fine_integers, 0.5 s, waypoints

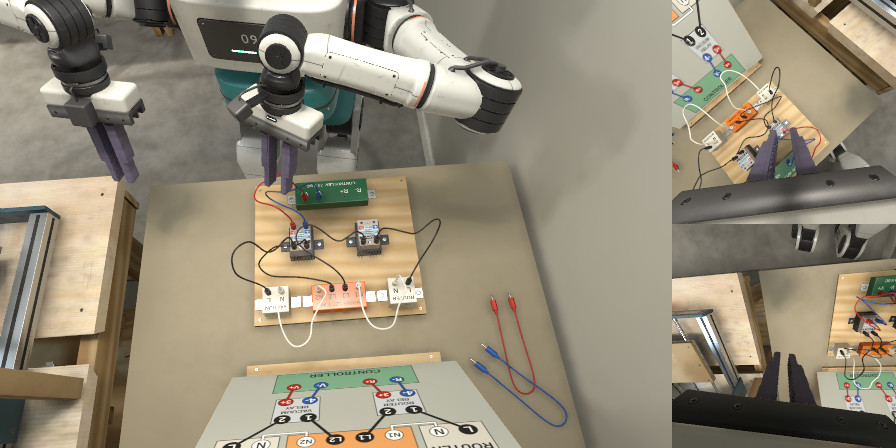R 427 -180 290, 35 0 -94, 0 100 0, 14. L 391 83 256, 30 -10 -95, -37 -93 -2, 24. Base. Camera 750 256 930, -40 -8 -91, -15 99 -2
42738,-17965,28961,-13,27890,5,1448,39102,8330,25626,30052,-5782,4974,2362,0,0,0

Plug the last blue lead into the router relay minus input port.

42740,-17939,28965,-15,27893,-9,1448,45176,27416,24130,32370,1369,5273,2363,-1,1,1
